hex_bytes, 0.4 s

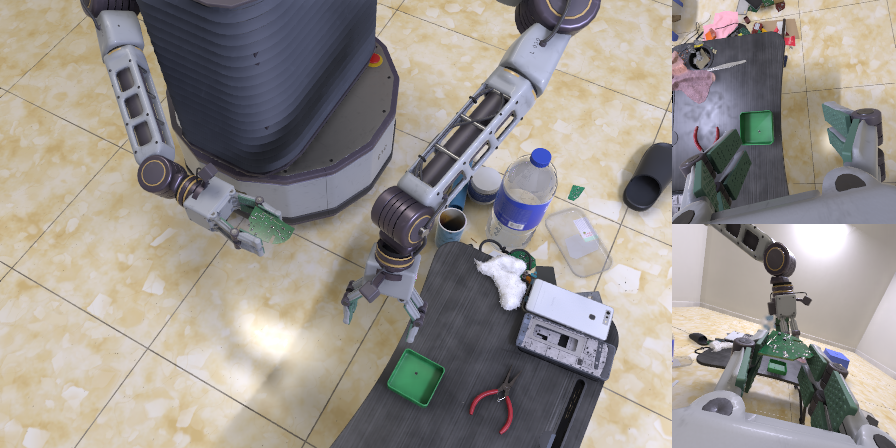R -145 1009 573, 86 -1 -52, -52 -1 -86, 51. L 62 1058 419, -12 93 -36, -95 0 31, 99. Camera 1500, -1 86 50, 100 2 0

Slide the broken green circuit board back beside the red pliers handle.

800800801800800800A2B805B044EB7CB7D48411E7
